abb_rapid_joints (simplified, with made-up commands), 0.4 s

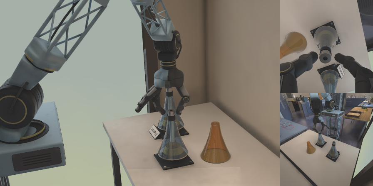R joints 15 37 45 115 -38 44 -103, 610 203 227, 0 0 -100, -91 41 0, 39, tips 0 -32 176, 30 124 157, 0 30 178, -30 125 157. Torso joints 541. Base. Camera 151 -1280 902, 21 91 -36, 97 -25 -7
MoveAbsJ [15.1,36.8,45.0,114.9,-37.8,43.8,-102.8], v10, fine, tool0;
g_MoveTo 39.2;
Set_thumb [0.0,-32.4,175.6];
Set_index [30.3,124.3,156.8];
Set_middle [0.0,30.1,178.3];
Set_ring [-30.3,124.7,156.8];
Set_torso [541.4];
Set_base [0.0,0.0,0.0];

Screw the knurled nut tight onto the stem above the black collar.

MoveAbsJ [22.1,41.9,55.2,115.1,-47.1,48.5,-141.4], v150, fine, tool0;
g_MoveTo 33.8;
Set_thumb [0.0,-29.4,175.6];
Set_index [30.3,123.9,157.2];
Set_middle [0.0,26.1,178.3];
Set_ring [-30.3,124.3,157.4];
Set_base [-0.1,0.0,0.0];
